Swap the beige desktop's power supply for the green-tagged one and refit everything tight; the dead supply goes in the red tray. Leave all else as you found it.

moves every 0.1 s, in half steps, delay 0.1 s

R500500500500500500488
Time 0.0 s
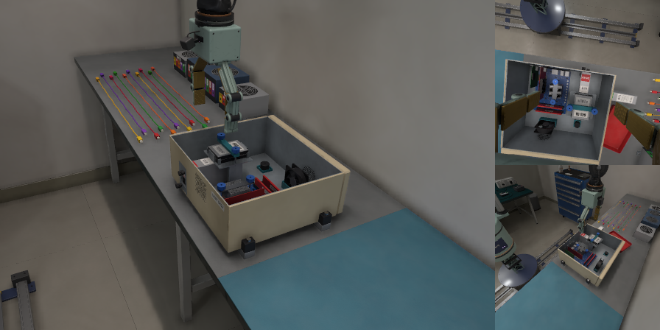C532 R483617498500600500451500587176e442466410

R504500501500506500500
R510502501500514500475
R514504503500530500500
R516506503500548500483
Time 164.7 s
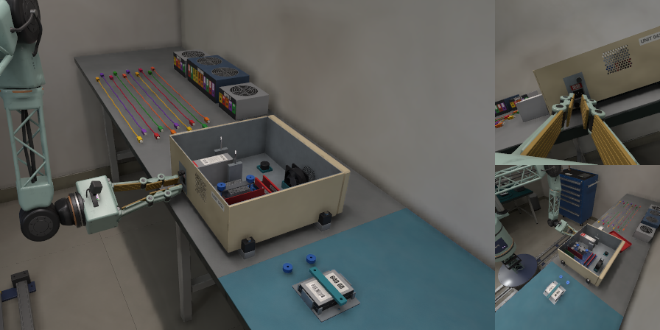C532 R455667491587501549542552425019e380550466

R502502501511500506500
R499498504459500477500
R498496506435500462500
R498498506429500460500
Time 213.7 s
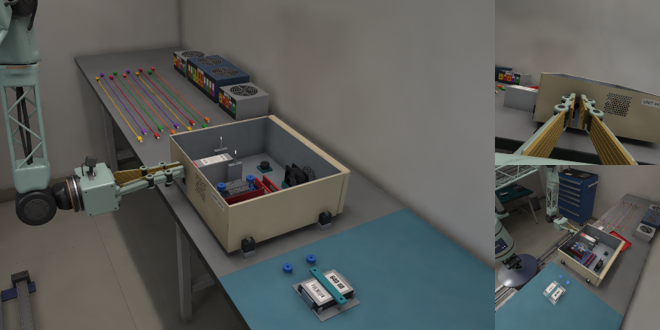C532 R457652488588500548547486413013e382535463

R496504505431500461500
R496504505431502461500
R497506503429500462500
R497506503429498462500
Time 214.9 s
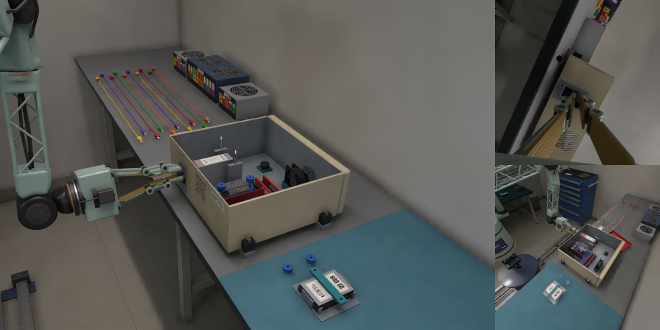C532 R456656490587499549480408534013e381540464

R500506494427502461500
R500504494427500460500
R499504491427500460500
R497502490427502460500
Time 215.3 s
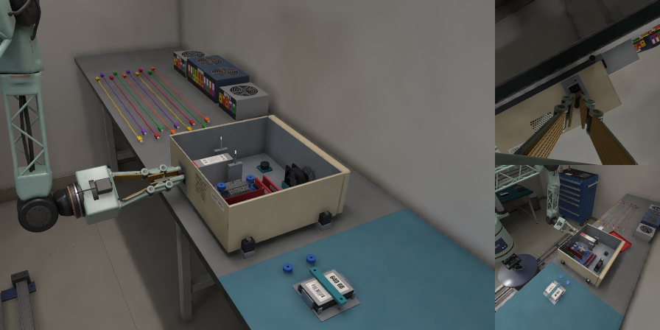C532 R457658489587500550458449574013e382541464

R498502489430502458500
R495502490447502469500
R494500494476502485500
hold
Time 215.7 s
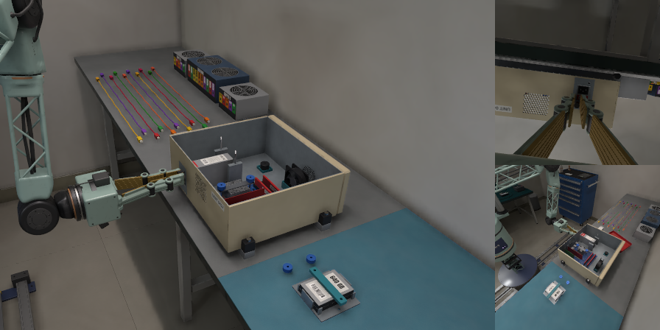C532 R458658487587500549451503587013e383541465

hold
R490500499532500518510
R489500500562500535506
R489498502575500541500
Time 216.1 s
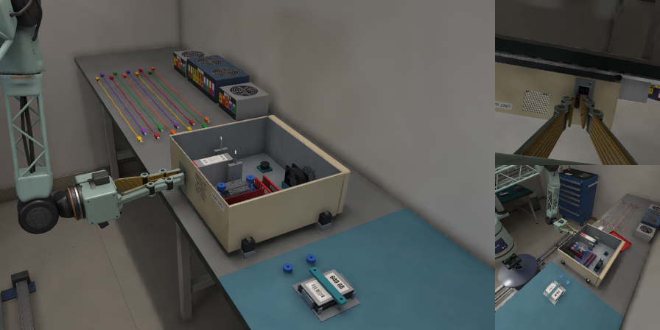C532 R457658487587500549451496587013e382541464

R492498506576500542500
R497496508575500541500
R500494506573500540500
R501494504573500540500
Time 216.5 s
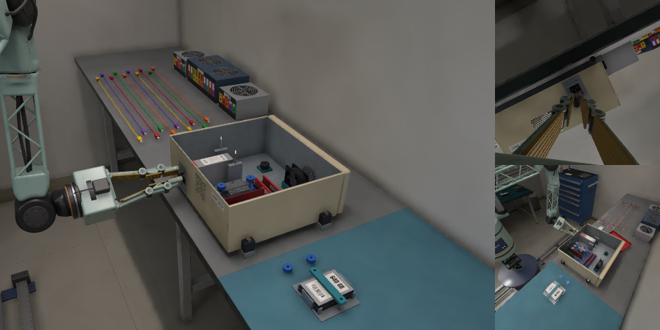C532 R455657488587500549462437568019e380541464

R499494504573500540500
R499492504571500540500
R499490502570500542500
R500492500572500542500
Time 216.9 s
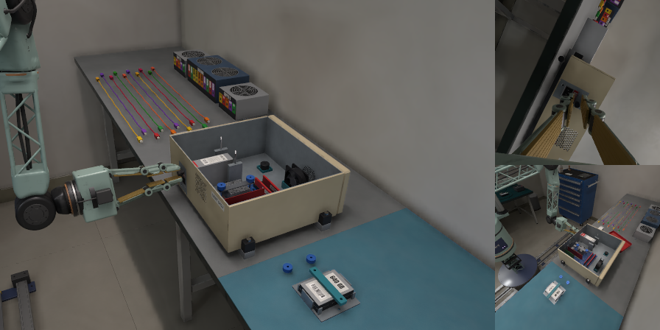C532 R455656489587500549487404523019e380539464

R501492498571500540500
R503494499571500540500
R503494499571500540500
R503494497569500539500
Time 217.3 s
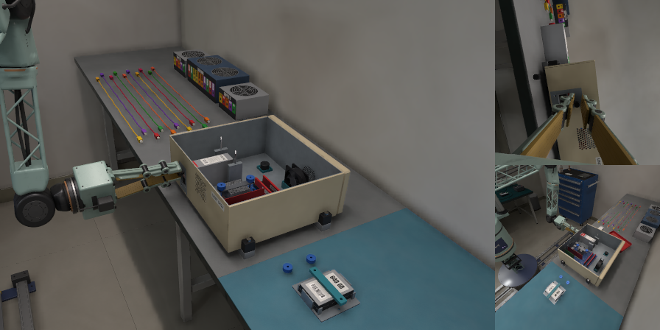C532 R456654489587500549517406470019e380537463

R503494497570500537500
R504494495571500540500
R502496494569500539500
R503496492569500539500
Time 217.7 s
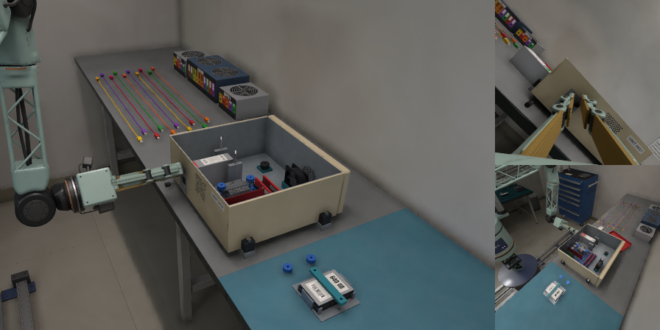C532 R456653488587500549540443429019e381536463

R504498495569500539500
R504500495571502540500
R504500495571502540500
R504502495569500539500
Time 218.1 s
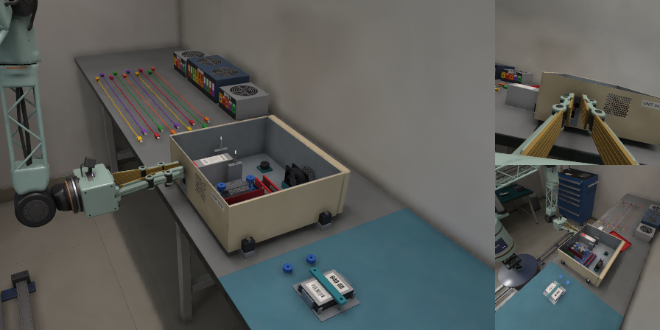C532 R457652487587500549549499413019e382535463

R505502493569500539500
R504504495569500539500
R504504495569500539500
R504506495571500540500
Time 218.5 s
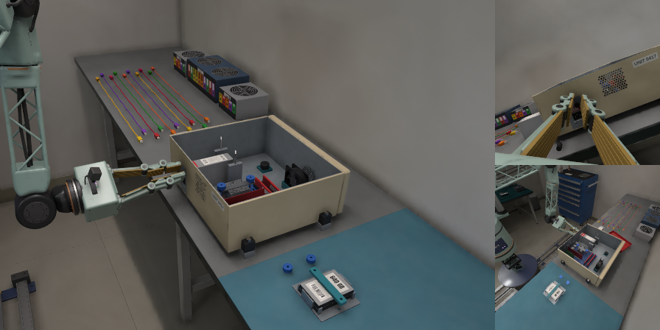C532 R458653486587500549541556428019e383536463

R501506496571502540500
R501508496569502539500
R501508498569500539500
R503508499569500539500
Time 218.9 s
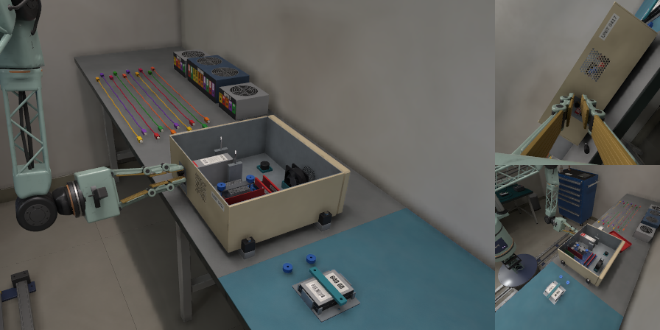C532 R458654485587500549518593469019e383538464

R502506501569500539500
R499506502571500540500
R499506502571500540500
R499506504571500540500
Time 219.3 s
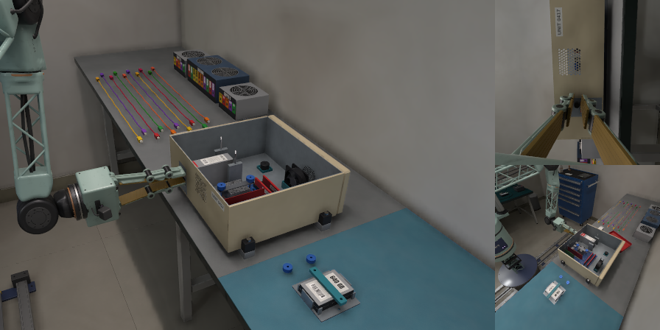C532 R459656485587500549489597521019e383540464

R499506504572500542500
R496506505572500542500
R496506505573500540500
R499504504544500526490
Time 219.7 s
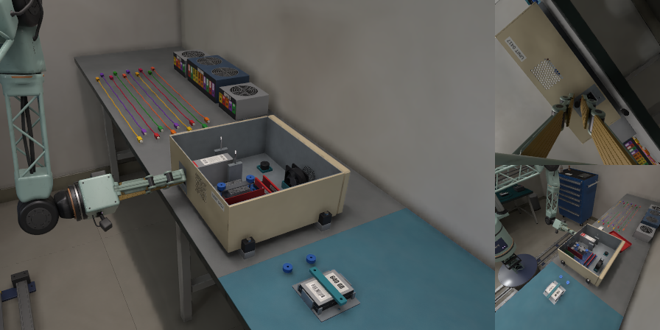C532 R458657486587500549463565566019e383541464

R503500499487500493500
R504496495444500467500
R502496494427500460500
R502494494424500458500
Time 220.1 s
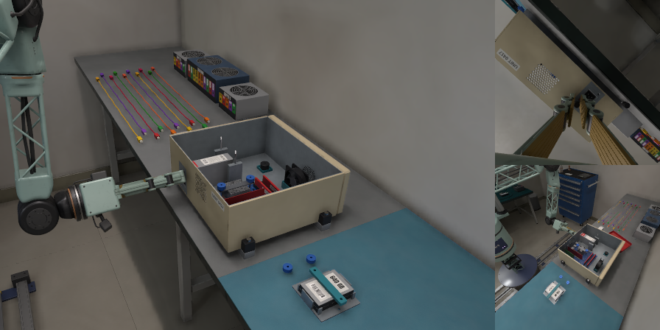C532 R458657486587499549463565567013e383541465

R501494496425500459500
R501494496428500458490
R501494498430502458500
R501492498430502458500
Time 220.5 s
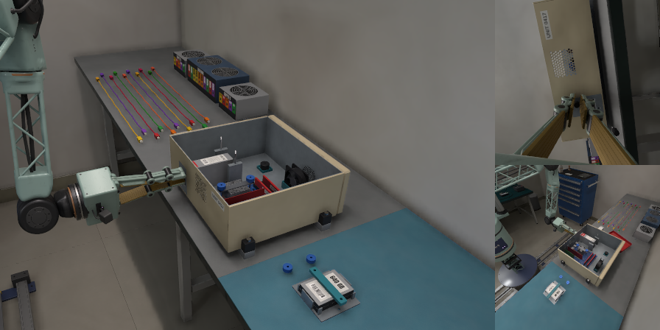C532 R459656485587500549489597520013e384539464

R500492500429500460500
R500492500431500461500
R497494501432500459500
R497494503432500459500
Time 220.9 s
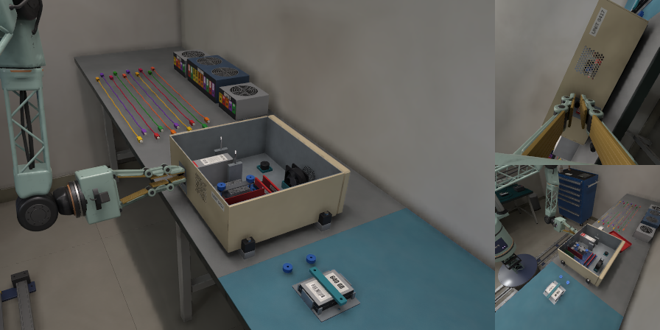C532 R459654485587501549517593468013e384537463

R497494503431500461500
R497494503431500461500
R496496505432500459500
R496496505430498458500
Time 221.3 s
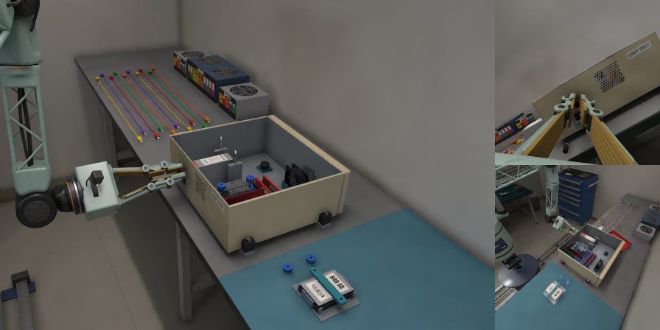C532 R458653486588501548540556427013e383536463

R496498505429500460500
R496498505431500461500
R495500507431498461500
R496500505431498461500
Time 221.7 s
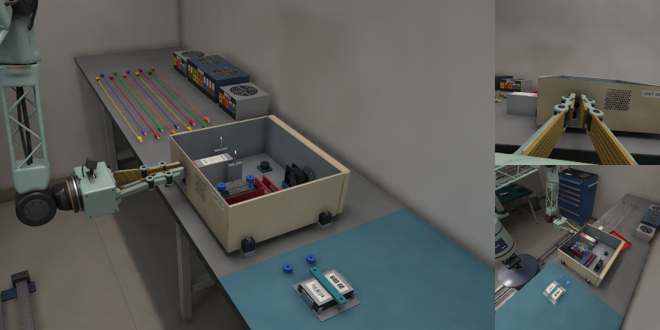C532 R457653487588500548548498412013e382535463

R496502505431500461500
R496504505429500460500
R496504505429498460500
R496504505431498461500
